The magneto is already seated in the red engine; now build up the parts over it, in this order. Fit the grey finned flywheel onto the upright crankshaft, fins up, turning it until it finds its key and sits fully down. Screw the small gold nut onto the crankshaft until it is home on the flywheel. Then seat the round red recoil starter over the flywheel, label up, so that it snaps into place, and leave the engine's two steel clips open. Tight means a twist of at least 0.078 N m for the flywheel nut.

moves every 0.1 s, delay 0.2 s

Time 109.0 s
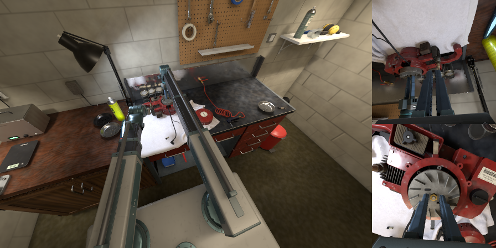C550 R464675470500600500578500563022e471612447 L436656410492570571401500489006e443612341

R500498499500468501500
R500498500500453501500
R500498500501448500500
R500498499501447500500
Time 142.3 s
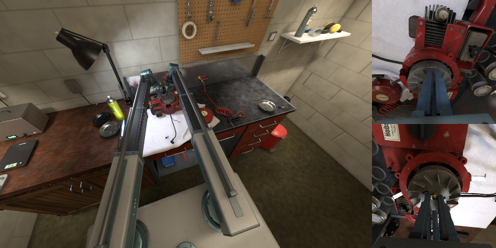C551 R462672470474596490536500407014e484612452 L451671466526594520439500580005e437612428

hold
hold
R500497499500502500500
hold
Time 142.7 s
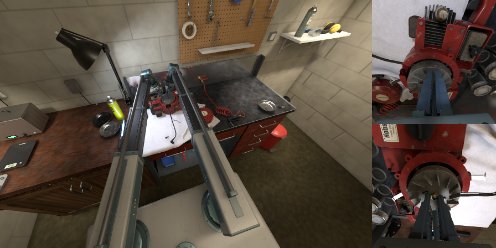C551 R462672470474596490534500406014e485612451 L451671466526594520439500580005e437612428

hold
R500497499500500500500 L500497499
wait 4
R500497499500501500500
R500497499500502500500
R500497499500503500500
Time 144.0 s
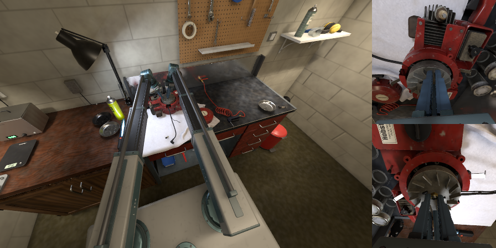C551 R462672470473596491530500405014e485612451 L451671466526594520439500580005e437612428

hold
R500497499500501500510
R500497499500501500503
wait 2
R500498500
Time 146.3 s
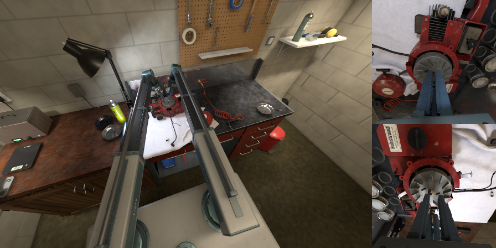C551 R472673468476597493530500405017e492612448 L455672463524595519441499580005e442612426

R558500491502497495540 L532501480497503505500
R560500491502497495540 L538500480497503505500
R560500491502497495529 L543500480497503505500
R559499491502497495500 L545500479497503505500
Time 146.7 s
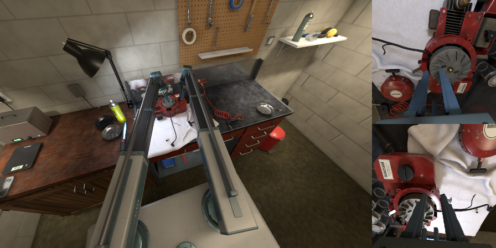C551 R494673466481598495534501406036e506612445 L466673456519597515443499582028e452612422

R560499491502497495500 L545500479497503505500
R560499492502497495500 L545500480497503505500
R559499492502497495500 L546500480496504505500
R559499491502497495500 L546499479496504505500
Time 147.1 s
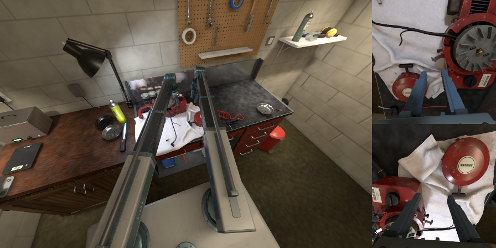C551 R524674462489599497539501408058e530612439 L489674447511599509448498585030e478612416

R558498491502497495500 L544499480497503505500
R553498492502497495500 L541498481497503505500
R547498493501497496500 L536498483497503504500
R536498494501498497500 L527498487498502502500
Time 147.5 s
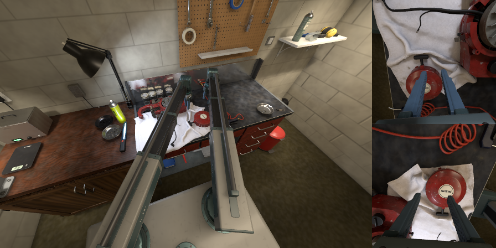C550 R549675459496600500543501410058e548612434 L508674438503600503453499588030e500612412

R524498495501499497500 L518498491498501501500
R511497497 L508498495
L501498498
hold
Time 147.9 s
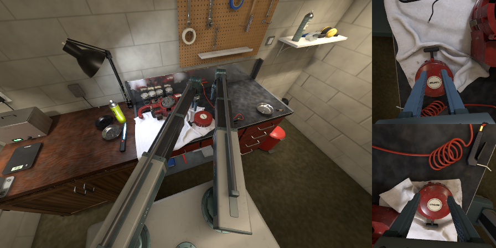C550 R560675457500600500545500411058e556612433 L517675435500600500455500589030e508612411

hold
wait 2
R498498497500498500522 L500498497500501500500
R497498496500496500500 L501498496500503501500
R496497496500496500500 L501498496501503501500
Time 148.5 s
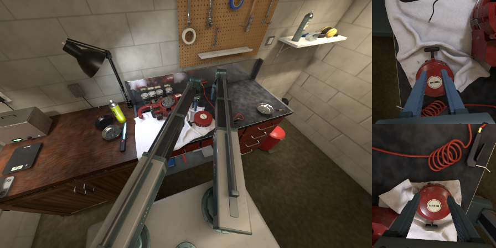C551 R560675457500600500545500411058e556612433 L517675435500600500455500589030e509612411

R496497496500497500500 L501497496501503500500
R497497497500498500500
hold
hold
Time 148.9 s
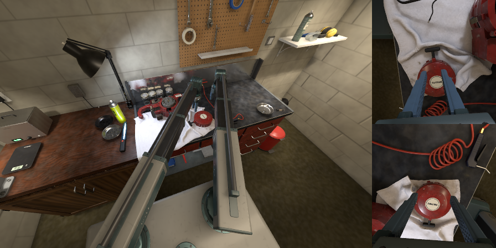C551 R559675456500600500550500413077e555612432 L518675434500600501459499591030e510612409

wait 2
R500499499 L499499498
R500505499e501507501 L499505498e500507501
R499513499e501515501 L499513499e500515502
R499520499e500520501 L499520499e500520502
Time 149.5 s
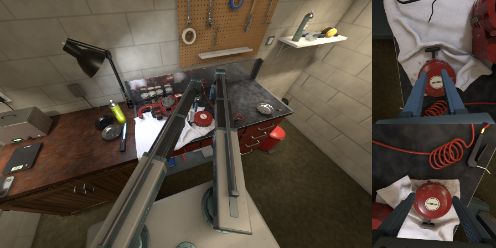C550 R559675456500600500551500414080e555612432 L518675433500600501459499591030e510612409

R499525499e500522501 L499525499e500522502
R499526498e500522501 L500526499e501522502
R499525498e501522501 L500525499e501522502
R500526499e501522501 L499526498e501522501
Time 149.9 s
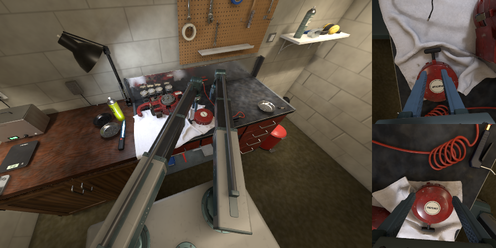C551 R559675456500600500551500414080e555613432 L517675433500600501459499591030e510613409

R500526499e501522501 L499526498e500522501
R500526499e501522501 L499526499e500522502
R499524499e500522501 L500524499e501522502
R499519499e500521501 L500520499e501521502
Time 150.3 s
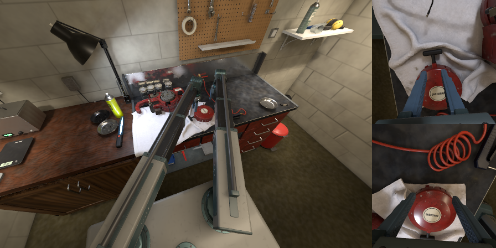C551 R559675456500600500551500414080e555613432 L518675433500600501459499591030e510613409

R499511498e500513501 L499511499e501513501
hold
hold
L500497498
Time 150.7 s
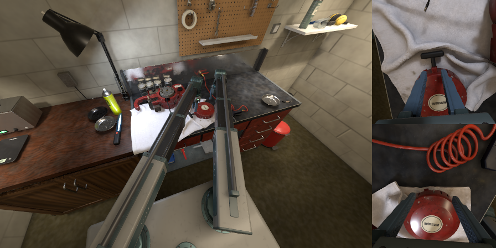C551 R559675456500600500551500414080e555611431 L517675433500600501459499591030e509611409

hold
hold
R500500499 L499501499
R499507499e501510501 L499508499e500510502
R499516499e500517501 L499516499e500517502
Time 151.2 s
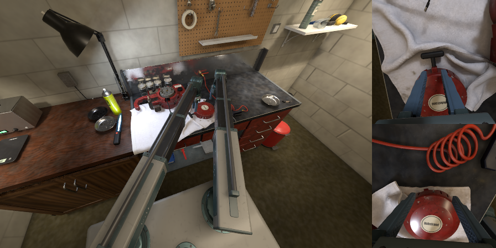C551 R559675456500600500551500414080e555612432 L518675433500600501459499591030e510612409

R499522499e500522501 L500522499e501522502
R500524499e501522501 L500524499e501522502
R500522499e501522501 L499522499e500522501
R499516499e501519501 L499516499e500519501
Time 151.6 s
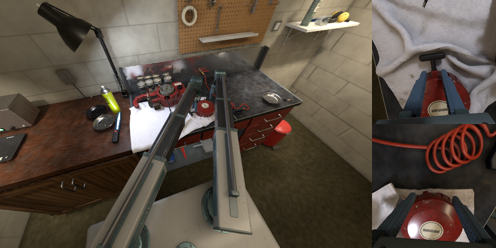C551 R559675456500600500551500414080e555612432 L518675434500600501459499591030e510612409

R499507499e500510501 L499507499e500510501
hold
hold
R497497497 L502497499500500500470
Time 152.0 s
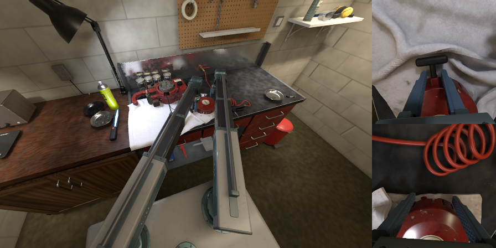C551 R559675456500600500551500414080e555612432 L518675434500600501459499591030e510612409

R496498496 L503498500
R496498497 L502498500
R497498498
L500498499
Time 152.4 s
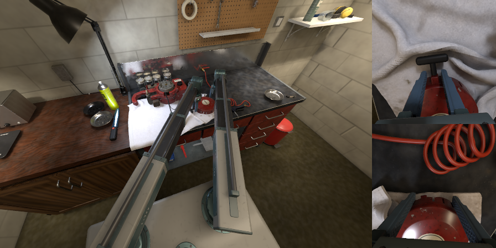C551 R558675456500600500551500414080e554612431 L518675434500600500459499591023e510612410

R498498498
R497498498
R496498498
R495498498
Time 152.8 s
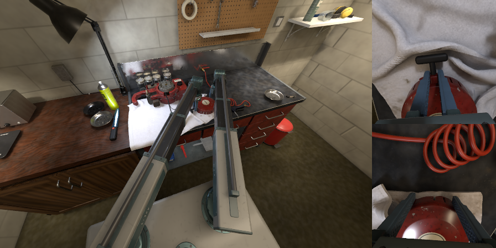C551 R558675455500600500551500414080e554612431 L518675434500600500458499591016e510612410

R495498497
hold
hold
hold
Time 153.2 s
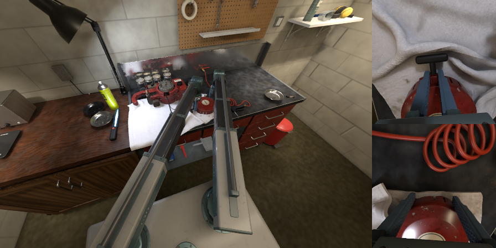C551 R557675455501600500551500414080e553612430 L518675434500600500458499591016e510612410

R495498498
R495498497 L503498499
L504498500
R494497497
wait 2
R493497496 L505498500
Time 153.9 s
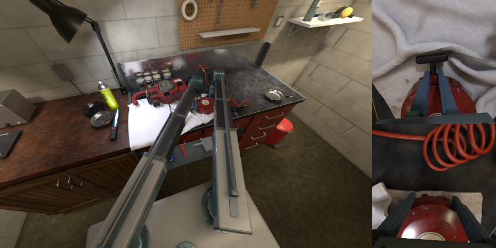C551 R557675454501600500551500414080e553612430 L518675434499600500458499591016e510612410

L506498501
R492498495 L507498501
R491498494 L508498502
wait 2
R491497495 L508497502
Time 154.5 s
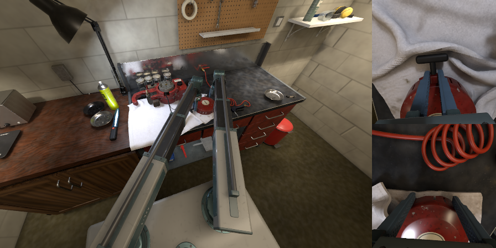C550 R558675454501600501551500414080e553612429 L518675434499600500458499591016e510612410

R491492495e496495498 L508492502e506495503
R491485495e496487498 L508485502e506487503
R491479495e496482499 L508480501e506482503
R491480495e496484499 L508481501e506484503
R491487495e496490499 L508488502e506490504
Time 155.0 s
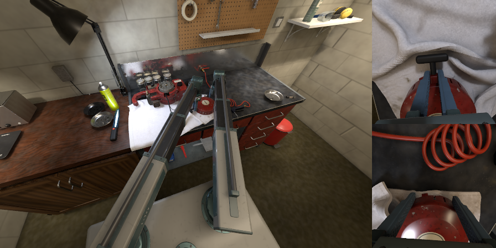C551 R557675454501600501550500414080e553611429 L518675434498600500458499591016e510611410

hold
hold
hold
hold
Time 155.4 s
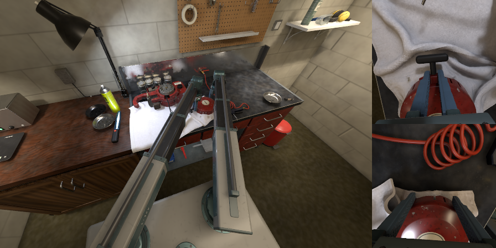C551 R558675454501600501550500414080e553612429 L518675434498600500458499591016e510612410

R491497494503500503500 L509497500504500500500
R492497492506500505500 L510497498507500502500
R494495489509500507500 L511495496511501503500
R494494489512500508500 L512494495513501504500
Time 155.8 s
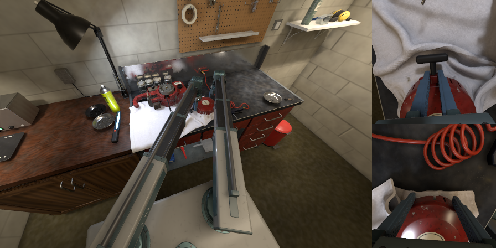C551 R558675454501600503550502414080e554611427 L518675434497600502458497591016e511611408

R494492489513500508500 L512492495514501505500
R494490489513499508500 L512490495514501505500
R494488489512500508500 L512488495514502504500
R494487488512500508500 L512487495514502504500
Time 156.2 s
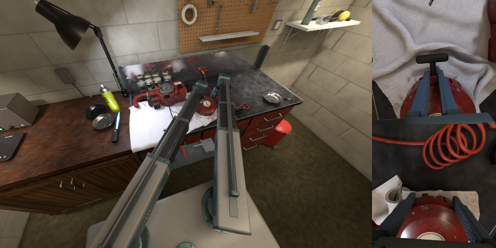C551 R559673451492598519550521416080e559612415 L519673431488598518459479589016e517612397

R495485489513499508500 L512485495514502505500
R494484489513499508500 L512485496514502504500
R494486490510499506500 L511486497512502503500
R493489491507499505500 L510489498509502502500
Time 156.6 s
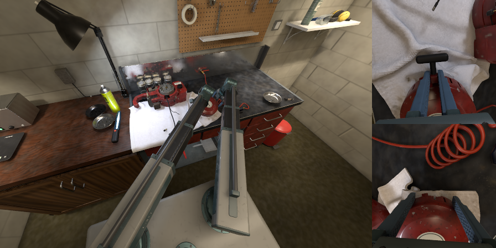C551 R560669449482591537547541422080e565612401 L520669428479591536462459583016e523612383

R492493494504499503500 L510493500
R492496495
hold
hold
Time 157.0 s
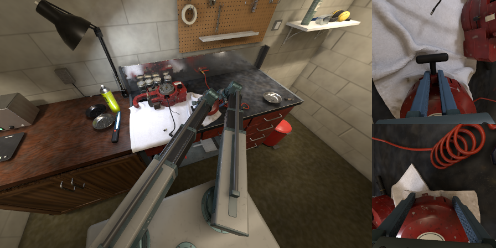C550 R561665447478585547544552427080e568612394 L521665427474585546465447578016e526612376

hold
hold
R492494493502499503500 L510494500504503499500
R494490491505499505500 L511490498507503501500
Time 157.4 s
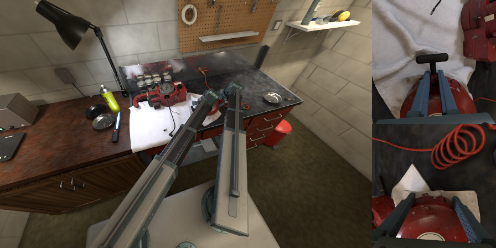C551 R561665447478585548544552427080e568612393 L521665427473585546465447577016e526612376

R496485489508499506500 L513486496510503502500
R496482489510499506500 L514483495512503503500
R497481489511499506500 L515481495512503504500
R497480489510498506500 L514480495512503504500
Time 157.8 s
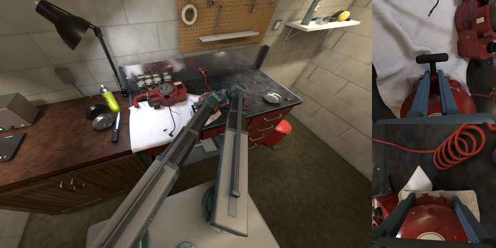C551 R562661445473578557540563434080e571612386 L523660425469577555469437571016e529612368

R496483490508498505500 L513483496510503503500
R495486491506498504500 L512486497508503501500
R494490492504498502500 L511491499505503500500
hold
